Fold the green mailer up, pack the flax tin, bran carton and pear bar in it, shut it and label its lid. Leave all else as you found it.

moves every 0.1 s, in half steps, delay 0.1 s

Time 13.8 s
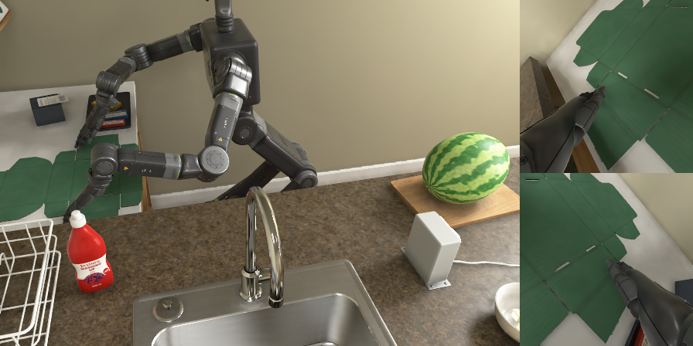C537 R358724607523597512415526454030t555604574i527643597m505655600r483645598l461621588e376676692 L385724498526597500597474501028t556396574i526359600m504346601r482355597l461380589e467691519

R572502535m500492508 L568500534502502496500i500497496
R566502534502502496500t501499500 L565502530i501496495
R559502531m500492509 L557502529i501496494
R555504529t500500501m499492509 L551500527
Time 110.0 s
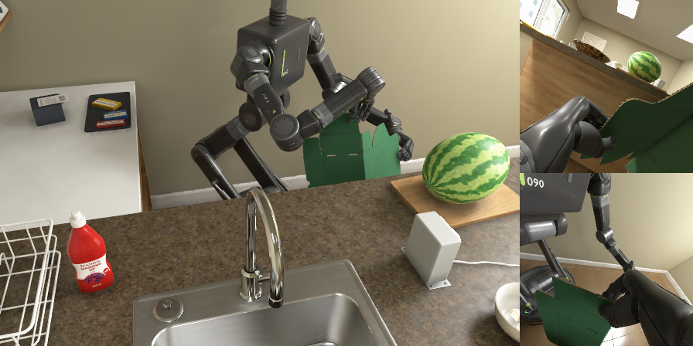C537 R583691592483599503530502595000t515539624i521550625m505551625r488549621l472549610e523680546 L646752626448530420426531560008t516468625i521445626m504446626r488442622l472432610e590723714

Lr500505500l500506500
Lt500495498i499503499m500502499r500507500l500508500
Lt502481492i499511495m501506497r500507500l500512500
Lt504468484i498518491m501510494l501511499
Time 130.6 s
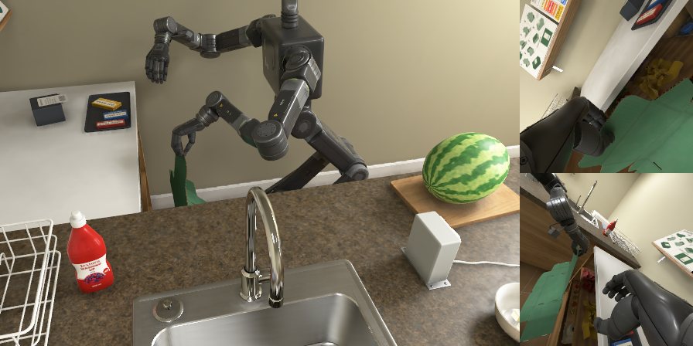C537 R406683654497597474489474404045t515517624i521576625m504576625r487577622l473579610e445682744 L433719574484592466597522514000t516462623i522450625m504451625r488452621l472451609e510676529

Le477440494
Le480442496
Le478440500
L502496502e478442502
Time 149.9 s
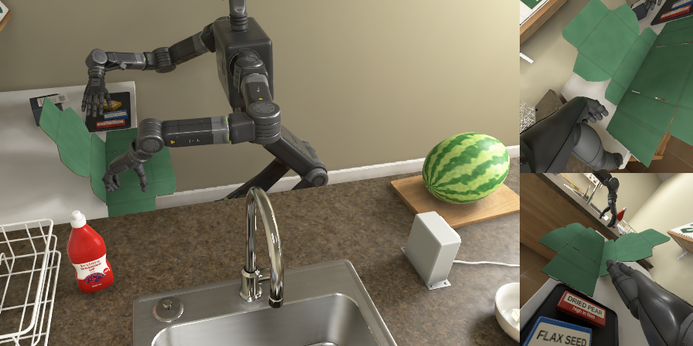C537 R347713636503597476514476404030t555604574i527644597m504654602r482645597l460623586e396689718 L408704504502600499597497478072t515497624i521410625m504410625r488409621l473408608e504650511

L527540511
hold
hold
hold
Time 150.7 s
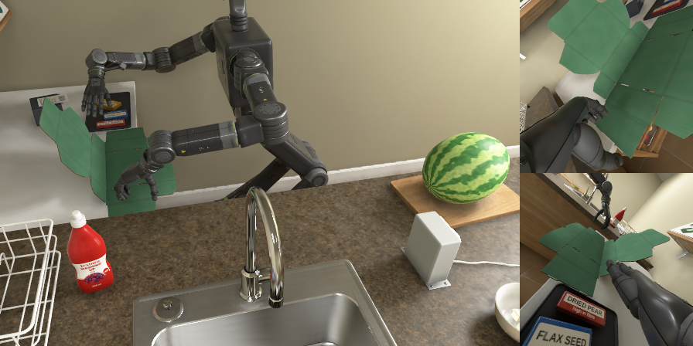C537 R347713636503597476514476404030t555604574i527644597m504654602r482645597l460623586e396689718 L412712506502600499597498477072t515497624i521410625m504410625r488409621l473408608e509651512

B532499498
B532499498
B522499498
hold
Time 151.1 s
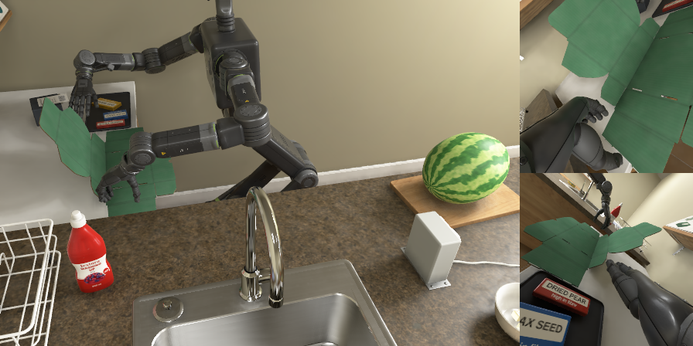C537 R333714634504597476514476404030t555604574i527644597m504654602r482645597l460623586e385689716 L398713504503600500597497476072t515497624i521410625m504410625r488409621l473408608e497651509

hold
R515490505500500502500
R502498502
hold
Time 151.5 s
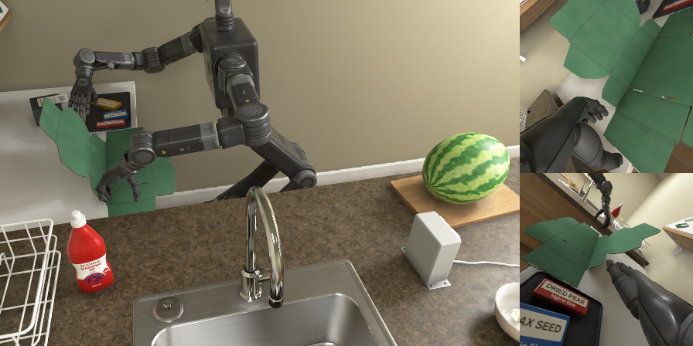C537 R335712634503597476514476404030t555604574i527644597m504654602r482645597l460623586e383689717 L400711504502600499597498477072t515497624i521410625m504410625r488409621l473408608e496651509

hold
hold
hold
hold
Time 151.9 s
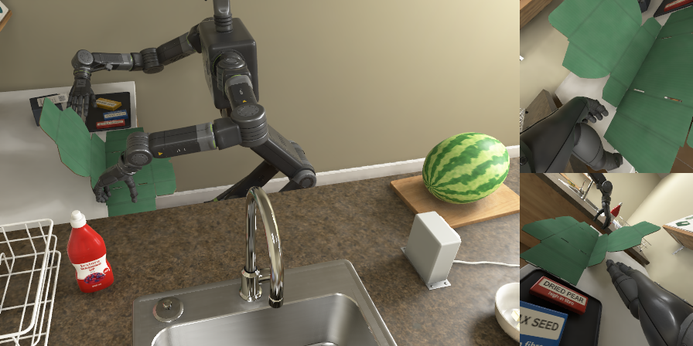C537 R333713634503597476514476404030t555604574i527644597m504654602r482645597l460623586e383689716 L398712504503600499597497476072t515497624i521410625m504410625r488409621l473408608e495651509

R494512462491492511500 L504542504
R486528421484486522500 L504582504
R484534393480482526500 L506580503
R484524391480484526500 L504542502
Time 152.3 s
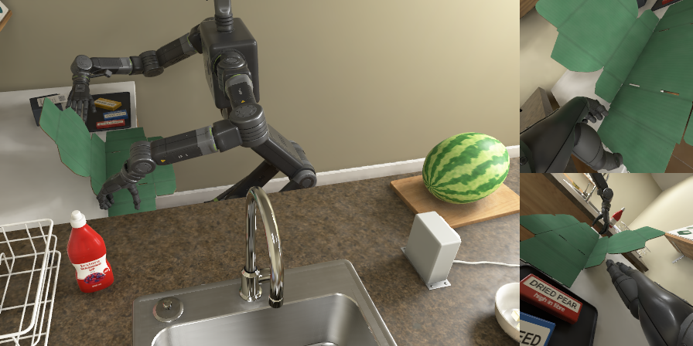C537 R332716624497595470522471407030t555604574i527644597m504654602r482645597l460623586e383691710 L399722504503600499597497476072t515497624i521410625m504410625r488409621l473408608e494652509

R486506391484488522500 L500516504
R487494389488490517500 L504518504
R489488387491492513500 L504524502m500498501
R494486396493492511500 L504530502i500499500m500497501
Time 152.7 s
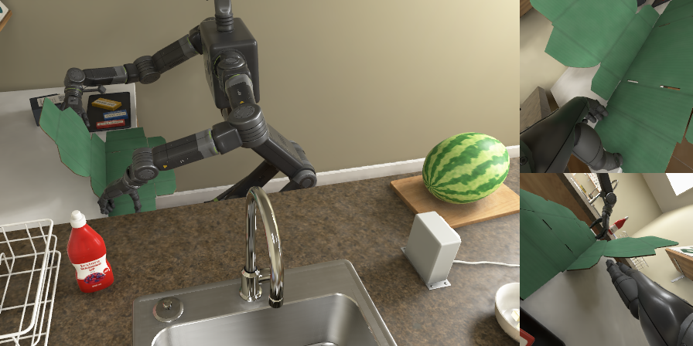C537 R329717602487591460534466412030t555604574i527644597m504654602r482645597l460623586e382690692 L399724504500600499597500477071t515497624i521411625m504411625r488409621l473408608e494652509

R516482436501488506500
R538478482510482501500t502499500 Li499497500m500496501
R551478511520480496500 Lm500495501
R554478519525480492500e487480511 Lm500494502
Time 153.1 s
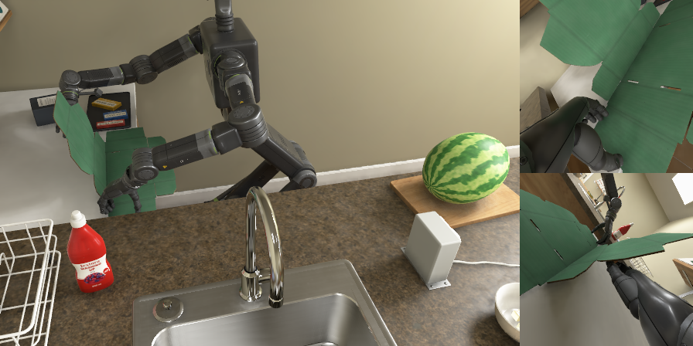C537 R333714591489591461543469415030t555603574i527644597m504654602r482645597l460623586e381685680 L398724504500600499597500476071t515498624i521411625m504412625r488409621l473408608e493652509

R552482517531484487500t504499500e488472505 Lt500498501
R550486517533488487500 Li499496501m500493502
R546488516535494487500t502500500 Lt500498501
R542490516535498487500t497501500 Li500496500m500492501
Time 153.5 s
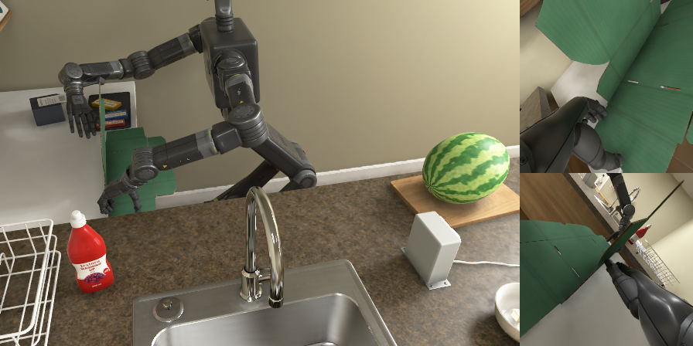C537 R344711596499598480550483415031t559603574i527644597m504654602r482645597l460623586e379681681 L398724504500600499597500477071t515498625i521410626m504412625r488409621l473408608e493652509

R540494514535502485500t496502500 Lt500498500
R536496515533506485500t499501500 Lt500498500i500497499m500497500
R533498513533508485500t500500499 Lt500493500i500501500m500500501
R531502511533510485500t499501499 Lt500491500i500503500m500501500
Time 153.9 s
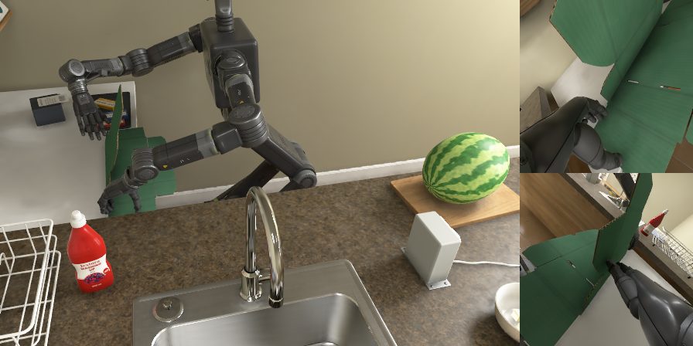C537 R353710600508600503547499412029t555604575i527644597m504654602r482645597l460623586e378677679 L398724504500600499597500477071t515497624i521410626m504412625r488409621l473408608e493652509

R529504507533510485500 Lt500493500i500502500
R527508507533512487500 Lt500494500i500501500m500499500
R527508505533514489500 Lt500495500
R531508505533514491500t501499501e501484486 Lt500495501m500498501
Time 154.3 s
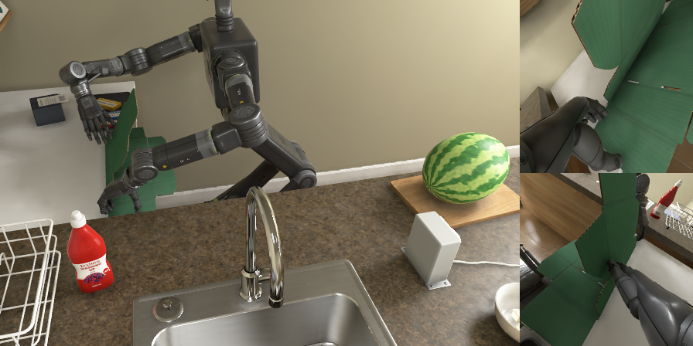C537 R360710603519595523541514410029t554605574i526644596m504654602r482645597l460623586e378675675 L398724504500600500597500477072t515498624i521410625m504412624r488409621l473408608e493652509

R533506505534516495500i501500500e495476490 Lt500496501
R531506505532514499500e495474494
R520506504522510502500e498484496 Lt500497500i500500501
R506504501510504501500
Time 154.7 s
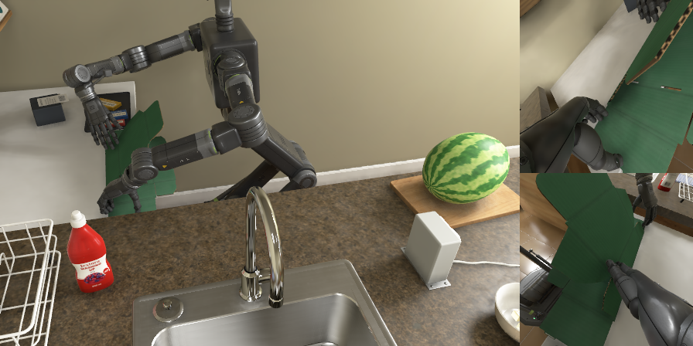C537 R366711604525588541532532411030t555604575i527645595m504654601r482645597l460623586e378671673 L398724504500600499597500477071t515498624i521411625m504413624r488409621l473408608e493652509

R500504500i500499501 Li500499500
Rm500499501
hold
Ri499498502m500499502 Lt500498501
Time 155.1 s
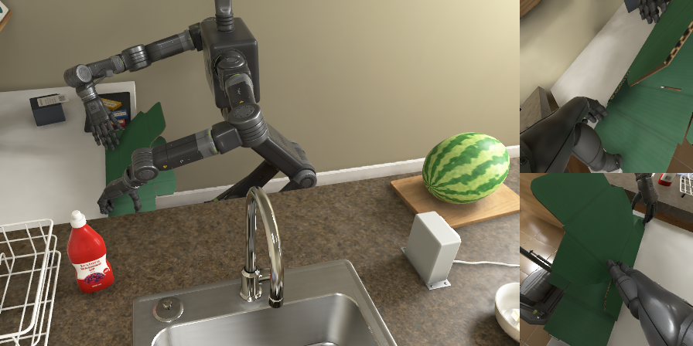C537 R367711605525587541531533411030t555604575i527645595m504654601r482645597l460623586e378670673 L398724504500600500597500477072t515498624i521411625m504412625r488409621l473408608e493652509

R504506500505498506500 L506530501
R514508503506496518500
R522512504505494528500i500498503m501497503 Lm500497501
R525516506505492532500i500497503m501496504
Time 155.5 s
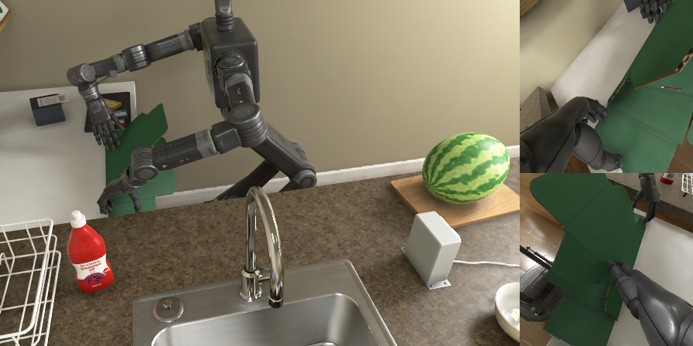C537 R368711605519589542529536411031t555604575i526645595m504654602r482645597l460623586e377670675 L398724504500600499597500477071t515498624i521411625m504413625r488409621l473408608e493652509

R523522506505490534500i500496504m501497503
R521530506505488532500i501495505m501499500
R523538506509486529500
R525544508512486525500i503493509
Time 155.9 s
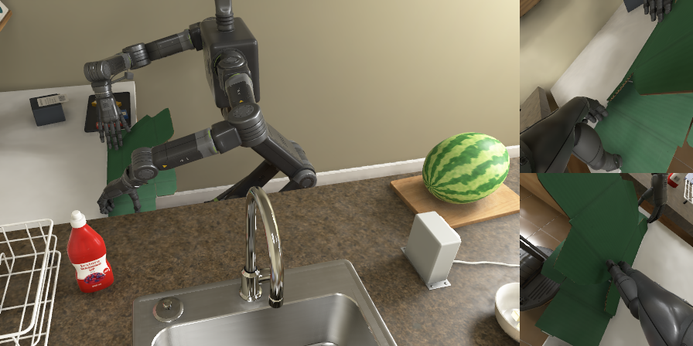C537 R371712606499593538523537410032t555604575i521647591m503654601r482645597l460623586e376671681 L398724504500600499597500476071t513498624i521411625m504413625r488409621l473408608e493652509

R525544506518486516500i504492511m503498502
R518540504521488508500i507492511
Ri510491512m506498503
Rt502499500i512491512
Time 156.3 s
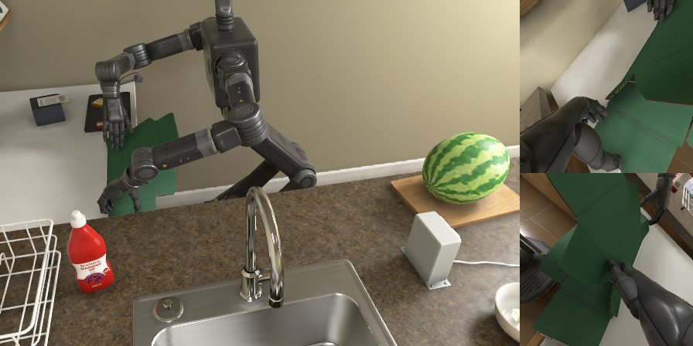C537 R372713606490593534521536409032t554605574i516649589m498655599r482645597l460623586e375673686 L398724505500600499597500477071t513498624i521411625m504413625r488409621l473408608e493652509

Ri513490514m507497504
Rt502499500i515488515m508497504
Ri515487515m508497505
Ri516486516m509497504
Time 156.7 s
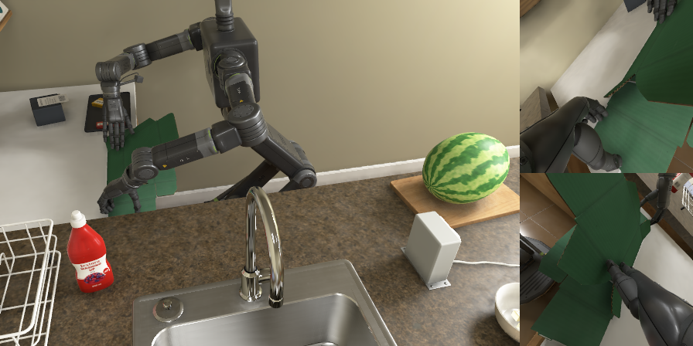C537 R373713606490593534521536409033t556604574i517648590m499655599r482645597l460623586e375673686 L398724504500600499597500477071t513498624i521411625m504413625r488409621l473408608e493652509

Ri516485516m510496505
Rt499500500i517485516m510496505
Ri516484516m507496505
Ri516482516
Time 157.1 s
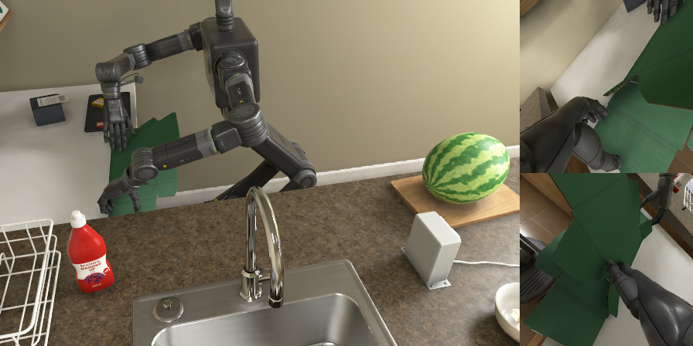C537 R373714606490593535521536409032t556604574i524647592m505654602r482645597l460623586e376673685 L398724504500600499597500476072t512498624i521411625m504412625r488409621l473408608e493652509

R509530505i516481517
Ri510481516m501499501 Lt505497500
Ri509481516m498500500
Ri508481516m496500500
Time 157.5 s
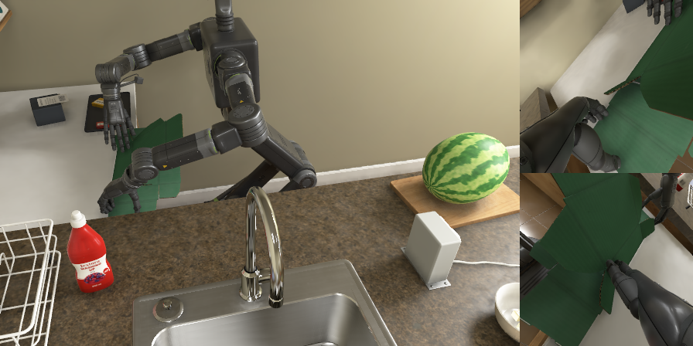C537 R373714605491593536522538410030t555604574i532645594m511651605r482645597l460623586e376673684 L398724505500600499597500476073t510499624i522411625m505412625r488409621l473408608e493652509

Ri508481517m498500499
Ri507481517m496502497
Ri507480517m497503497
Ri506479518
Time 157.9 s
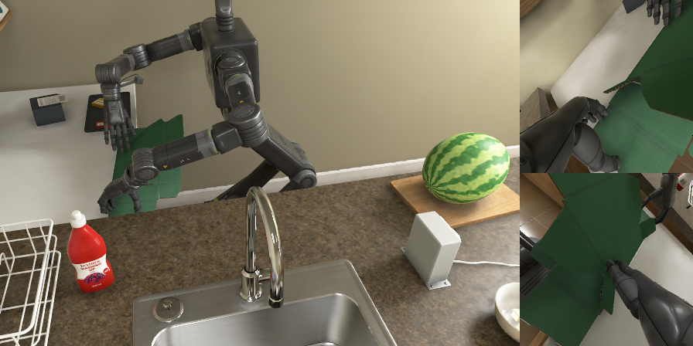C537 R374714605491593537522538410030t555603574i532645594m506652603r482645597l460623586e376673684 L398724505500600499597500476073t510499623i522410625m505411624r488409621l473408608e493652509

Ri505479518
Ri505478518
Ri504478518
Ri503478519
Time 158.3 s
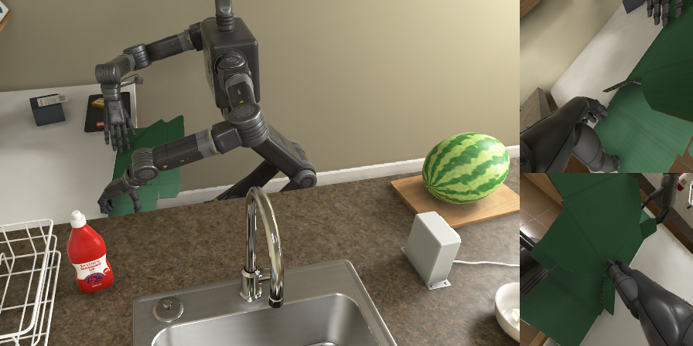C537 R374714605491592537523538410031t555603574i531645595m505654602r482645597l460623586e376673684 L398724505500600499597500475073t510499623i522410625m505411624r488409621l473408608e493652509

Rm500500499
Ri502478518
hold
Ri501477519
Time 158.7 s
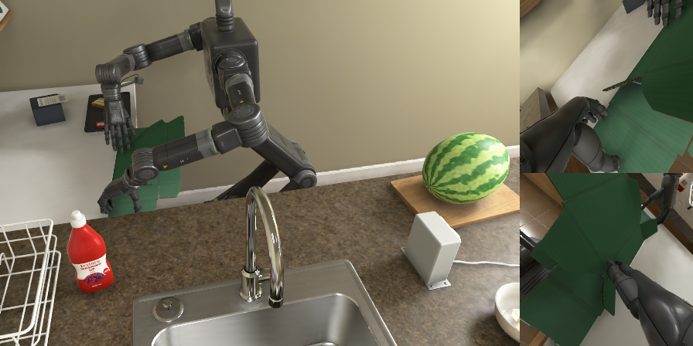C537 R374714605490592537523538410030t555603574i530644596m505653602r482645597l460623586e376673684 L398724505500600499597500475073t510498624i522410625m505411624r488409621l473408608e493652509

hold
Ri501478518m500500501
Ri501477519
Ri500477519
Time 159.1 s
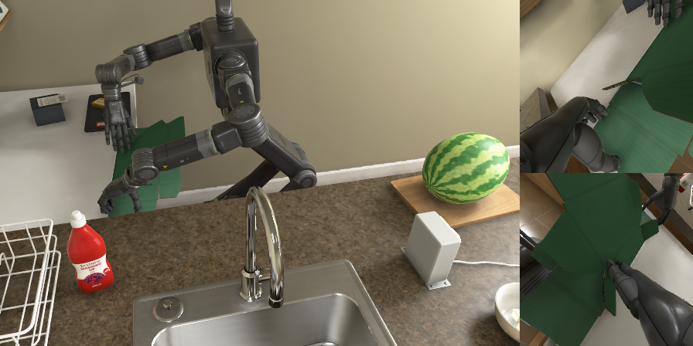C537 R374714605490592537524538411030t555603574i529644596m505654601r482645597l460623586e376673683 L398724505500600499597500475073t511498623i522410625m505411624r488409621l473408608e493652509

hold
Rm500500499
hold
Ri501477518m500500499
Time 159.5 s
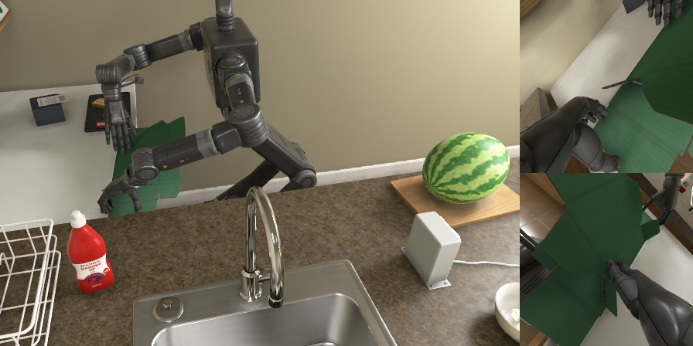C537 R374714605490592537524538411030t555603574i527644597m505653602r482645597l460623586e376673683 L398724505500600499597500475073t511498623i522410625m505411624r488409621l473408608e493652509

hold
hold
hold
hold
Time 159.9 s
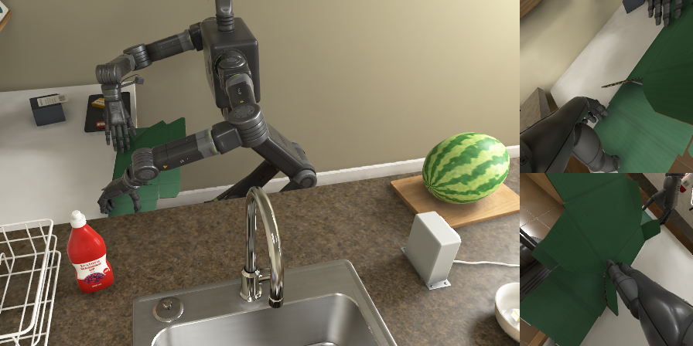C537 R374714605490592537524538411029t555603574i526642598m505653601r482645597l460623586e376673683 L398724505500600499597500475073t511498624i522410625m505411624r488409621l473408608e493652509

hold
Ri502479517
hold
hold
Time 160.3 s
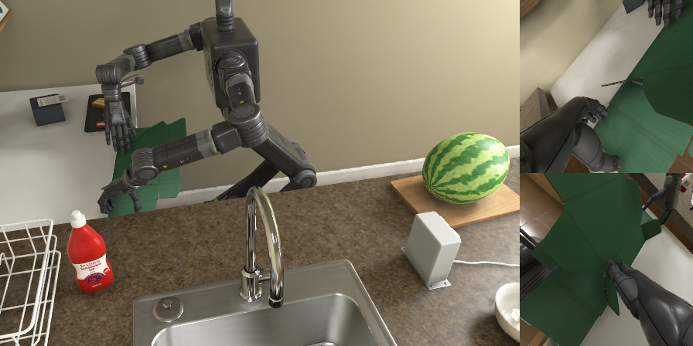C537 R374715605490592537524539411029t555603574i526642598m505653601r482645597l460623586e376673683 L398724505500600499597500475073t511498624i522410625m505411624r488409621l473408608e493652509

Ri503480516
hold
Ri503481516
hold
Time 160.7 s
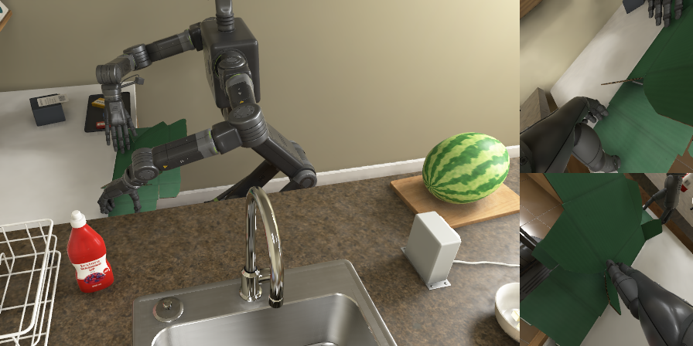C537 R374715605490592538524539411029t555603574i526642598m505653601r482645597l460623586e376673683 L398724505500600499597500475073t511498624i522410625m505411624r488409621l473408608e493652509

hold
Ri503481516
R497520510515496505500
Ri503482515
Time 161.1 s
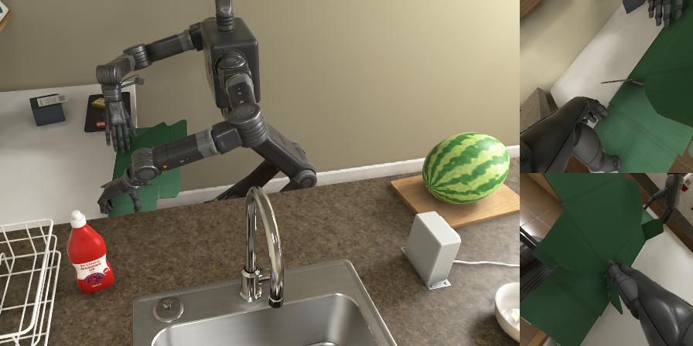C537 R374715605490592538524539411029t555603574i526643598m505653601r482645597l460623586e376673683 L398724505500600499597500475073t511498624i522410625m505411624r488409621l473408608e493652509

hold
Ri504482515
hold
hold
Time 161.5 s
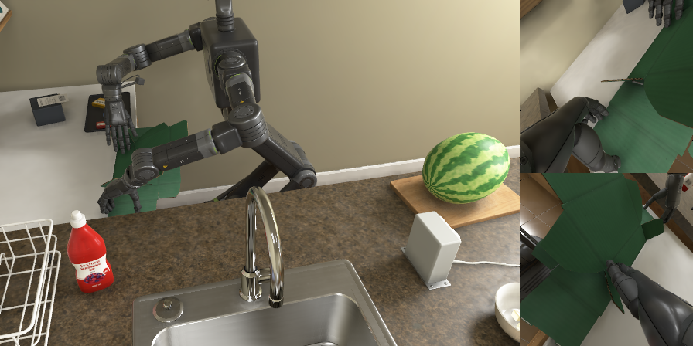C537 R375715605489592538524539411029t555603574i526643598m505653601r482645597l460623586e376673683 L398724505500600499597500475073t511498624i522410625m505411624r488409621l473408608e493652509

Ri504483514
R495518509
hold
hold
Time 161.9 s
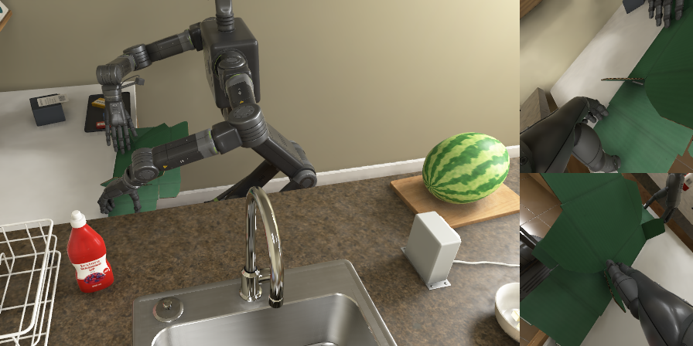C537 R374715605489592538524540411029t555603574i527642598m505653601r482645597l460623586e376673683 L398724505500600499597500475073t511498624i522410625m505411624r488409621l473408608e493652509

Ri503484513
hold
hold
hold
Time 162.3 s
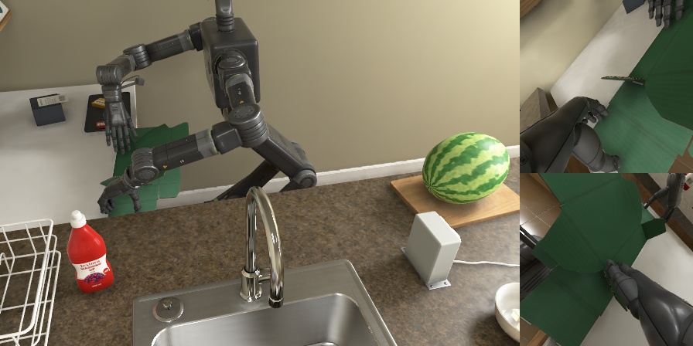C537 R374715605489592538524540412029t555603574i527642598m505653601r482645597l460623586e376673683 L398724505500600499597500475073t511498624i522410625m505411624r488409621l473408608e493652509

hold
hold
Ri503485513
hold
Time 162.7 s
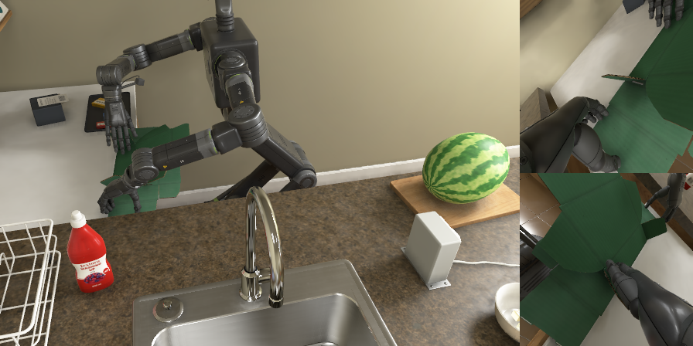C537 R374715605489591539524540412029t555603574i527642598m505653601r482645597l460623586e376673683 L398724505500600499597500475073t511498624i522410625m505411624r488409621l473408608e493652509

Ri502486512
hold
Ri502486512
Ri502487512
